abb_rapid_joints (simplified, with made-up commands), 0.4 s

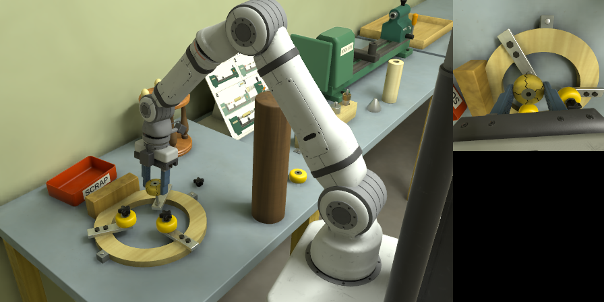R joints 6 31 107 12 43 -98, 578 -19 89, 2 14 -99, -99 12 0, 51. Torso joints 582. Base. Camera -84 821 837, 40 -75 -52, -88 -47 0
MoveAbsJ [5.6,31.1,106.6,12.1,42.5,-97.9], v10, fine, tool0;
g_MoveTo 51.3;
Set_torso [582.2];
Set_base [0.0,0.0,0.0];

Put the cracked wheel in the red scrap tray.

MoveAbsJ [4.7,34.8,95.6,10.5,47.6,-80.7], v200, fine, tool0;
g_MoveTo 41.4;
Set_base [-0.2,0.0,0.0];
